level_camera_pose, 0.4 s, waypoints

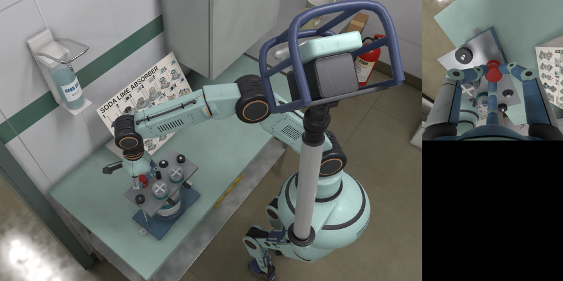R -225 1043 613, 0 100 0, 7 0 100, 24, tips 0 -18 146, 18 10 146, -19 11 145. Base. Camera 1283, 0 80 60, 100 0 0
R444761403500600500507500600024t500500500i500500500m500500500 B500500500

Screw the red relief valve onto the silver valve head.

R444760404500600500542500591025t500497500i502501500m499501500
